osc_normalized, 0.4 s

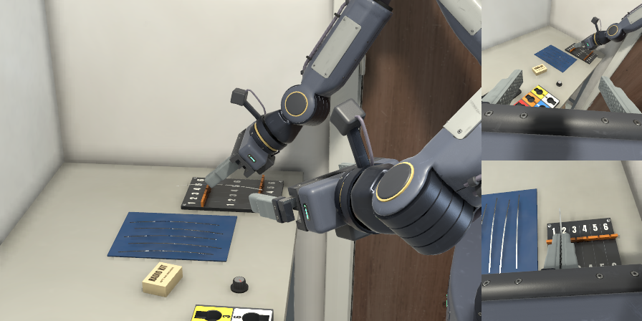R 622 -196 53, 73 14 -67, 19 -98 0, 1. L 341 230 286, 66 -67 -34, -69 -72 8, 110. Camera 136 1026 707, 30 -85 -43, -95 -32 -2

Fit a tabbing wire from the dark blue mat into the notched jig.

[-0.084, -0.139, -0.077, 0.002, -0.009, 0.005, 1.00, 0.000, 0.000, 0.000, 0.000, 0.000, 0.000, -1.00]
